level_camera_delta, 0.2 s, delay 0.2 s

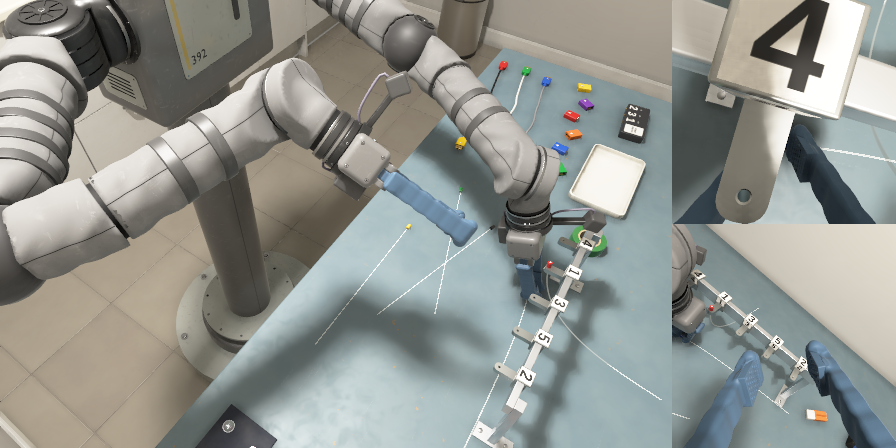R 145 462 375, 81 46 -36, 0 -61 -79, 40. L 346 734 450, 28 94 -21, -46 -6 -89, 7. Camera 750, 0 78 63, 100 0 0

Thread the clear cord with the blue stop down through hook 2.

R501500499 L472466515498499502498
